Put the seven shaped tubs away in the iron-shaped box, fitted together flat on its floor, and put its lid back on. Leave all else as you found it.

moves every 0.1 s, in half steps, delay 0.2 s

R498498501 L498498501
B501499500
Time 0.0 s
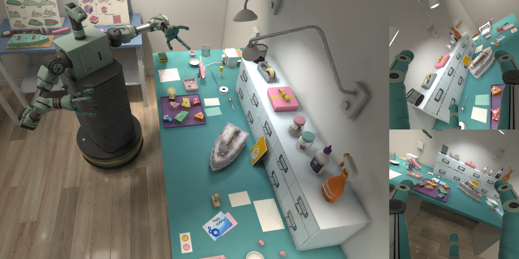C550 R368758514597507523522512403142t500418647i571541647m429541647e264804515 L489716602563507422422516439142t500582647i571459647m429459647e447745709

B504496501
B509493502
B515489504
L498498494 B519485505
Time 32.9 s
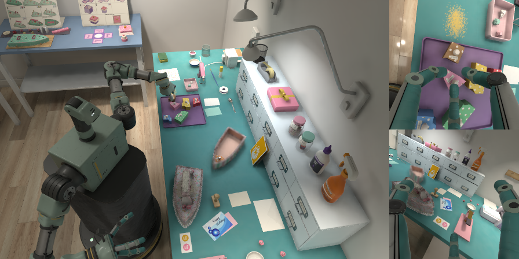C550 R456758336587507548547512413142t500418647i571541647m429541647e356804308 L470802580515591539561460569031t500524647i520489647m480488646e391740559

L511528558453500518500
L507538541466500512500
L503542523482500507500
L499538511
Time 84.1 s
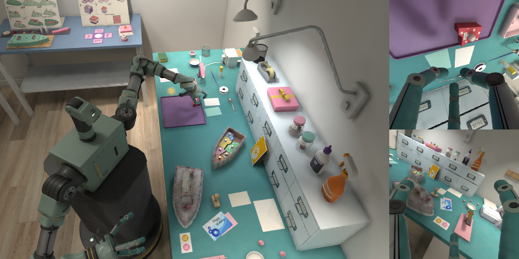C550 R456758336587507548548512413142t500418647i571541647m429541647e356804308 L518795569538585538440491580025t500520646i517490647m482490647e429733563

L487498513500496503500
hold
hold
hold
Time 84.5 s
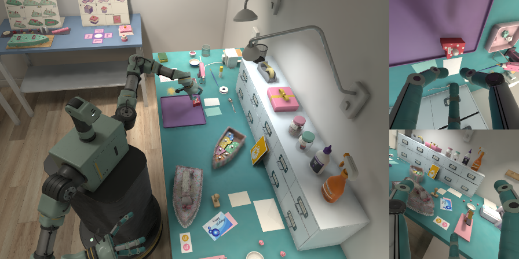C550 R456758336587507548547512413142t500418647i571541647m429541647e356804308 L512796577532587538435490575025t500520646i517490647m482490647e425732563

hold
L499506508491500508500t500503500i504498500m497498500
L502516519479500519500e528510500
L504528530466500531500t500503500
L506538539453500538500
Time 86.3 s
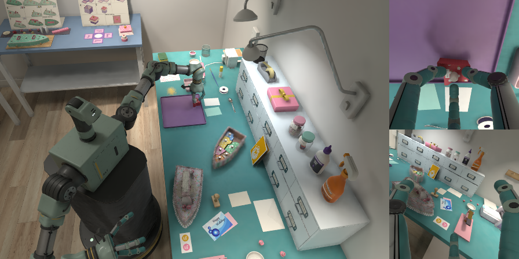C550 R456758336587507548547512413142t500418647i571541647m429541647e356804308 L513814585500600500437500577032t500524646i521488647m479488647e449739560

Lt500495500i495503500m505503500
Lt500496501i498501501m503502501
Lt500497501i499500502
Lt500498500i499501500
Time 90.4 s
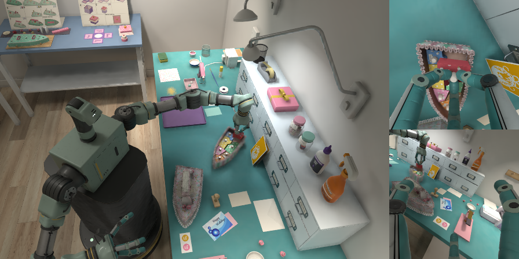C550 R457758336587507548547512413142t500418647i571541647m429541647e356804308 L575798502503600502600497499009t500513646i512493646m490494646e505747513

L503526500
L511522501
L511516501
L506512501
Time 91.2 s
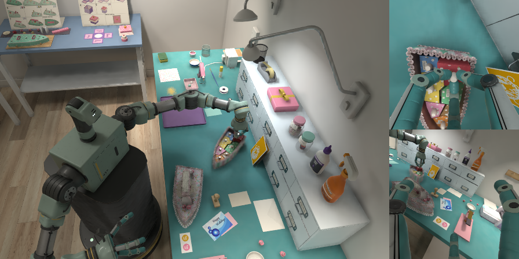C550 R456758336587507548547512413142t500418647i571541647m429541647e356804308 L576806502510599508599489503009t500513646i512493646m490494646e502753518

L500526500500506500500
L499526498500508500500
L499520498500508500500
L499514498
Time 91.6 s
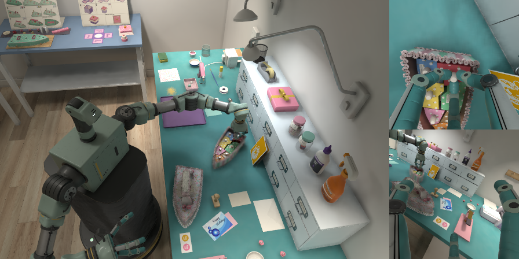C550 R456758336587507548547512413142t500418647i571541647m429541647e356804308 L576810502510599508599490501009t500513646i512493646m490494646e502755518

hold
L497502500
hold
hold
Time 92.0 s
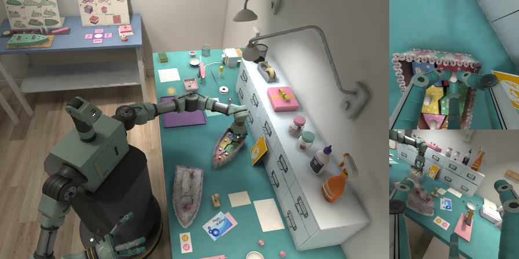C550 R456758336587507548547512413142t500418647i571541647m429541647e356804308 L576813502510599507599490498009t500513646i512493646m490494646e502756517

hold
Lt500490495i487507492m513507492
Lt500497499i495503498m504503498
Lt500501500i501500500m499500500
Lt500502500i502499500m498499500
Lt500503500i503498500m497498500
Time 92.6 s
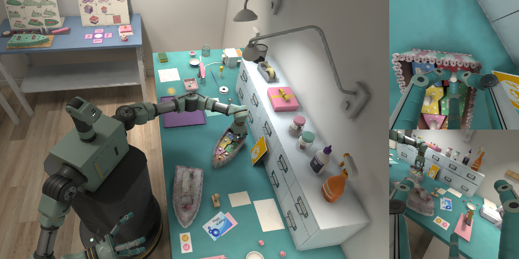C550 R456758336587507548547512413142t500418647i571541647m429541647e356804308 L576813502510599507599490498011t500513646i512493646m489494646e502757517

Lt500504500i503498500m497498500
hold
Lm497498500
Lt500502500i501499500m497498500
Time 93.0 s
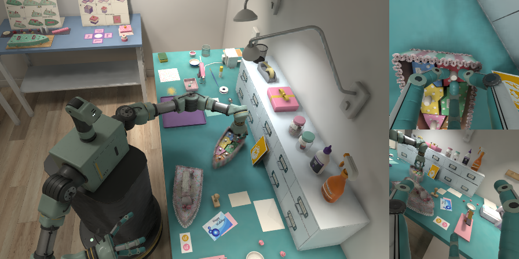C550 R456758336587507548547512413142t500418647i571541647m429541647e356804308 L576813502510599507599490498018t500517646i515491646m486492646e502757517

Li501499500
L497494500
L498480501
L498460501500500503500
L498432501495500509500
L494412499490506513500
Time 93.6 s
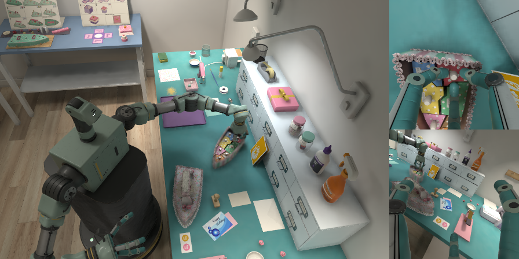C550 R456758336587507548547512413142t500418647i571541647m429541647e356804308 L576813502510599507599490498023t500520646i517490646m483490646e502756517

L477406498492530506500
L455414498498558494500
L435434499506582482500
L425452496514594476500
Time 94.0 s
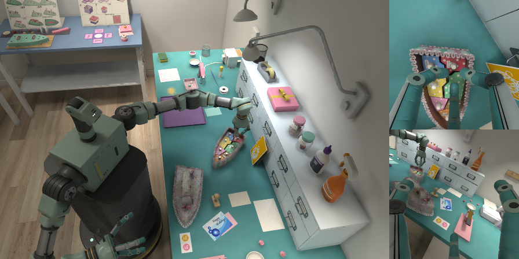C550 R457758336587507548547512413142t500418647i571541647m429541647e356804308 L575800502505600503600495494024t500520646i517490646m483490646e504749516

L421464495520600471500
L420470493527600470500
L420470493532600469500
L421470492537596470500
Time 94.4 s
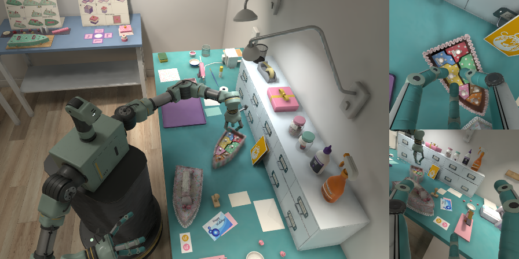C550 R456758336587507548548512413142t500418647i571541647m429541647e356804308 L564791502520598504582485444024t500520646i517490646m483490646e492746533

L428472494538588474500
L437476495536576478500
L451480496530556483500
L465486498521540488500
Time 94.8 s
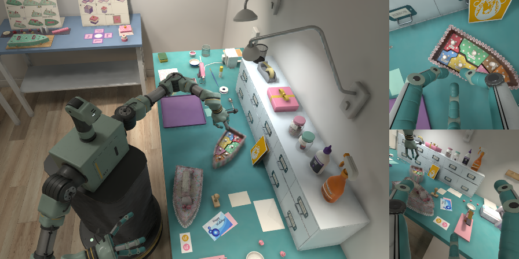C550 R456758336587507548548512413142t500418647i571541647m429541647e356804308 L552786500540591507535491407024t500520646i517490646m483490646e479744545

L480490498513522494500
L490494500506510498500
hold
hold
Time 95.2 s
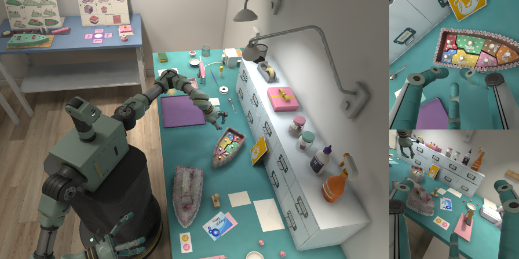C550 R456758336587507548547512413142t500418647i571541647m429541647e356804308 L545783500550586507507504400024t500520646i517490646m483490646e473744550

hold
L489498483496496501500t500504500i504498500m497498500
L481498464492490499500t500512500i511494500m489494500
L467496434486484499500t500517500i515491500m485491500
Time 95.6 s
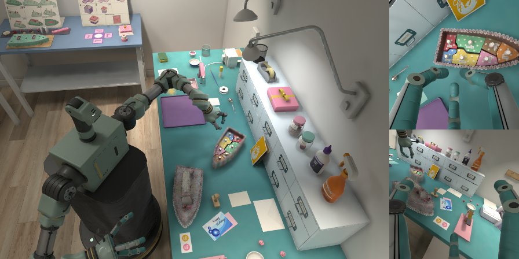C550 R456758336587507548547512413142t500418647i571541647m429541647e356804308 L545783500550586508506505400024t500520646i517490646m483490646e472744550

L457496412480478498500t500514500
L445496388474472500500
L438496375473468501500
L433494366470466501500
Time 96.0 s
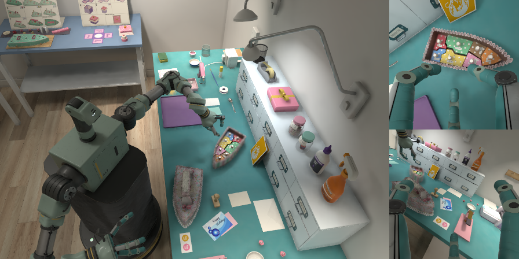C550 R456758336587507548547512413142t500418647i571541647m429541647e356804308 L540783488550586505516496401056t500536646i531482646m469482646e476744547

L432494365470466501500
L432496365470466501500
L432496365470466504500e589494384
Re503498497 L432496365470466504500e581476375
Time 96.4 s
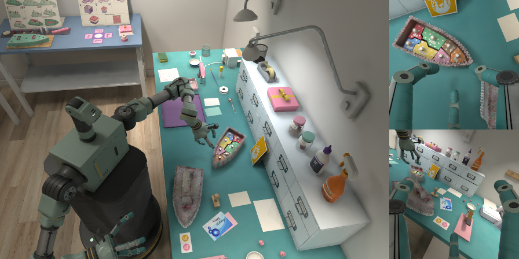C550 R456758336587507548547512413142t500418647i571541647m429541647e356804308 L529783465549587500535480409059t500538646i532481646m467481646e489746536

L432496365470466504500e574456368
L432496365470466504500e563446356
L432496365471466505500e554442351
L433496366471466505500e542446345
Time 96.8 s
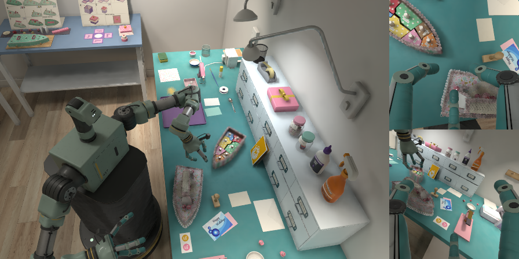C550 R456758336587507548547512413142t500418647i571541647m429541647e356804308 L518783441549587494553465422060t500538646i532481646m467481646e504743515

L434496368469466507500e529458345
L439496380472468507500e517468355
L446496395475472505500e509480374
L457496422481480505500e500480408
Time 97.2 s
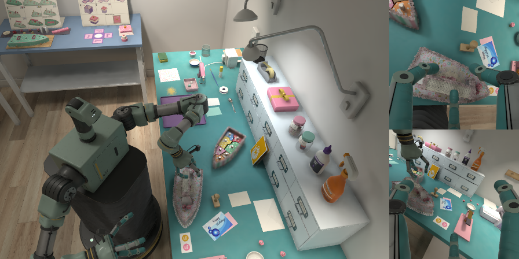C550 R456758336587507548547512413142t500418647i571541647m429541647e356804308 L507782418548587489568455441060t500538646i533481646m467481646e512733489

L470498447487486503500e497486436
L485496471491492502500e498488468
hold
hold
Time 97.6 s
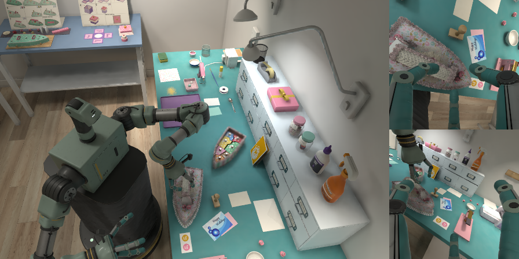C550 R456758336587507548547512413142t500418647i571541647m429541647e356804308 L500782404547587486575452455060t500538646i533481646m467481646e513729470

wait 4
L498498504
L499498506
hold
hold
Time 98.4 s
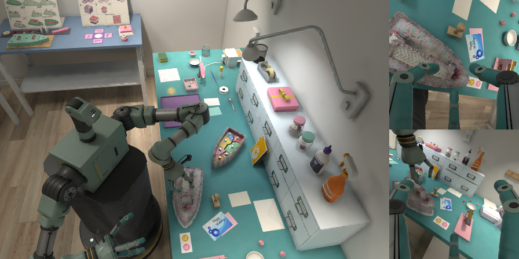C550 R456758336587507548547512413142t500418647i571541647m429541647e356804308 L500782403547587485576451456060t500538646i533481646m467481646e513728468

hold
L496504511499492506500t500505500i504498500m496498500
L494510521499482514500t500506500i506497500m494497500
L489518534496468524500m495497500
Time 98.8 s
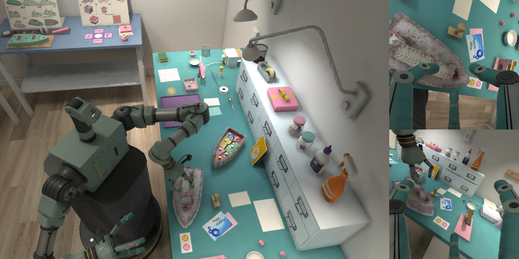C550 R456758336587507548547512413142t500418647i571541647m429541647e356804308 L500782403547587485576451456060t500538646i533481646m467481646e513728469

L488524546495454532500
L484532557496444537500
L485538558499442537500
L491548546501454527500
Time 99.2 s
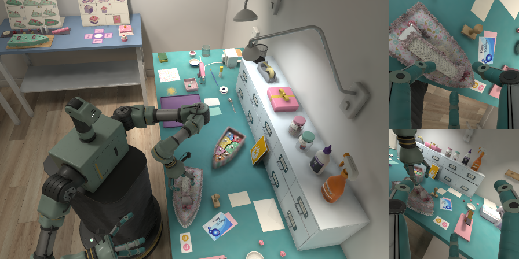C550 R456758336587507548547512413142t500418647i571541647m429541647e356804308 L498786409537593491589462474071t500544646i538478646m462478646e514733472

L501558530501472517500
L509562514501486507500
L512558506
L517544502
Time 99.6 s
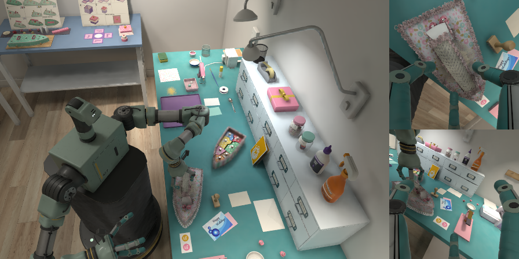C550 R456758336587507548547512413142t500418647i571541647m429541647e356804308 L496795416523597499597477498072t500544646i538478646m462478646e514743478

L517530502
L513516503
hold
hold
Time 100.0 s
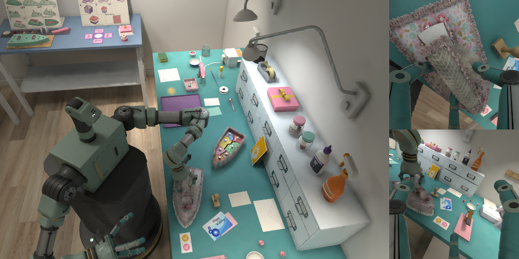C550 R456758336587507548547512413142t500418647i571541647m429541647e356804308 L499803417522597500597478499072t500544646i538478646m462478646e514749481

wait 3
Lt500492500i493504500m507504500
Lt500488500i490506500m510506500
Lt500488500i490506500m510506500
Lt500488500i490506500m510506500
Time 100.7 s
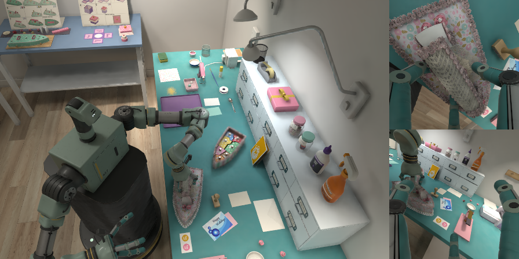C550 R456758336587507548547512413142t500418647i571541647m429541647e356804308 L500803417523597499597477499065t500540646i536480646m465480646e514750481

Lt500488500i490506500m510506500
Lt500488500i490506500m510506500
Lt500488500i490506500m510506500
Lt500501500m502501500
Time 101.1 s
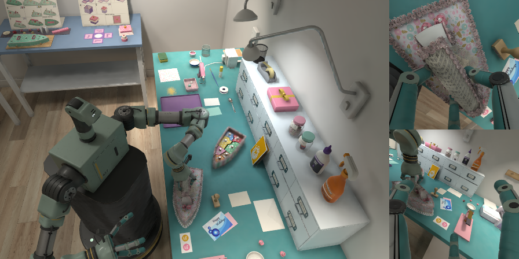C550 R456758336587507548547512413142t500418647i571541647m429541647e356804308 L500803417523597499597477499036t500525647i524487646m477487646e514750481

Lt500490495i489507494m511508494
Lt500479488i479514485m522515485
Lt500471483i474517479m529519478
Li481514486m522517483
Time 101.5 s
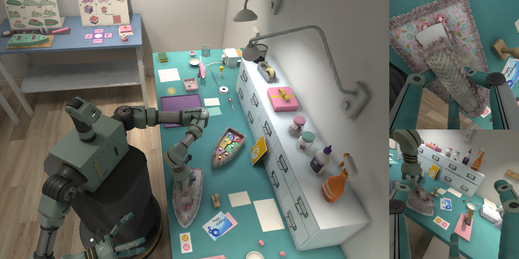C550 R456758336587507548547512413142t500418647i571541647m429541647e356804308 L500803417523597499597477499022t500522646i514490645m484490645e514750481

L498490501t500476487i489513492m520520484
L498474501i493513495m518522484
L500450500499498498500t500476487
L502426499497496497500i493513494m517523483
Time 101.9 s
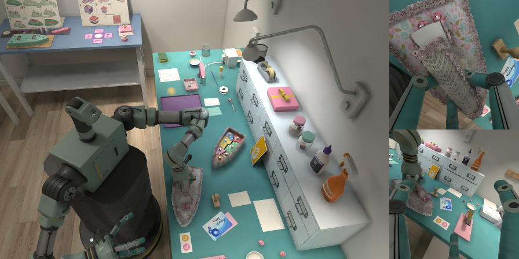C550 R456758336587507548547512413142t500418647i571541647m429541647e356804308 L500803417523597499597477499011t500518644i504493639m491488642e514750481

L507410505496496495500i494512494m516524483
L515402519496498495500
L533416540496504498500t500475486i495512495m515525483
L551442567497510500500
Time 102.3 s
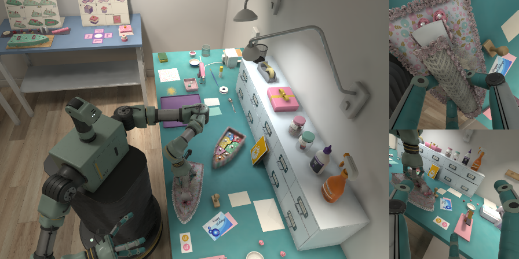C550 R456758336587507548547512413142t500418647i571541647m429541647e356804308 L500791417524597498597476501010t500518644i504494639m491488643e514743481

L566470585497516500500i497512497m514527483
L574484595499518498500
L574490597500518500500i498511497m514528482
L574490597502518499500i499511498m513528482
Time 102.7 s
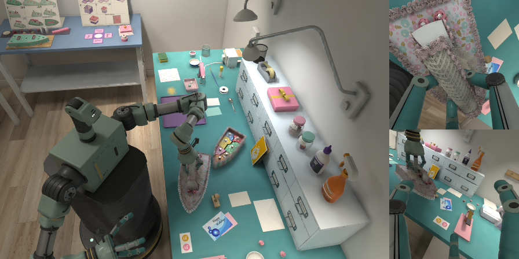C550 R456758336587507548548512413142t500418647i571541647m429541647e356804308 L509781427525597494597475496010t500518644i504494639m491489643e511736495

L574490597502518499500
L575490596500518497500t500474485i501510499m513529482
L574492595500518500500
L574496595500518500500i502510500m512529482
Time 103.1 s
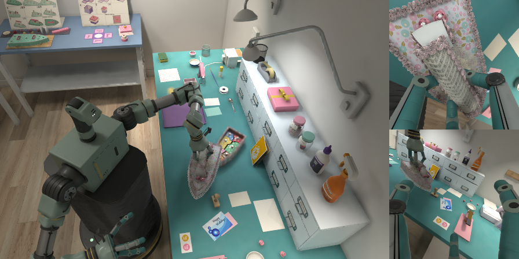C550 R456758336587507548547512413142t500418647i571541647m429541647e356804308 L522780444524597492596475485010t500518644i504494639m491489643e504737515

L574498595500518500500
L574498595500518497500i503511500
L574500595500518497500
L574500595502518499500t499473484i504511500
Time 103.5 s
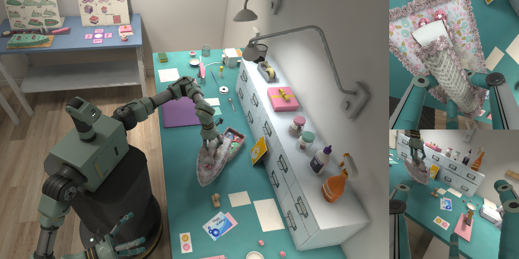C550 R456758336587507548547512413142t500418647i571541647m429541647e356804308 L535780460523597489594475475010t500518644i504494639m491489643e496738528

L574502595500518500500t499473484i505511501
L574502595500518500500
L570502590499518498500t499473484i506512501m512528483
L563500581500516497500
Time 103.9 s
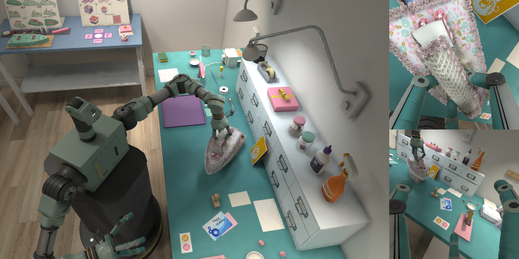C550 R456758336587507548547512413142t500418647i571541647m429541647e356804308 L548781476521597487590475465010t500518644i504495639m491489643e490739535

L548502562500514497500t499473484i507512502
L531508542
L518512522502504499500
Lt499473483
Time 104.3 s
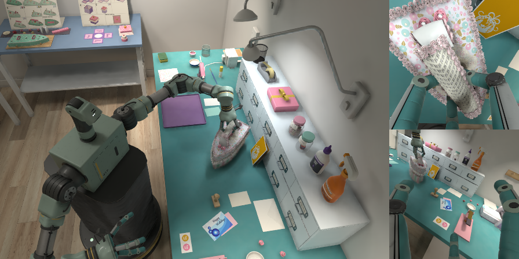C550 R456758336587507548547512413142t500418647i571541647m429541647e356804308 L559782490520597484586475457010t500518644i505495640m492489643e489740536

hold
L497496500
hold
Lt499472483
hold
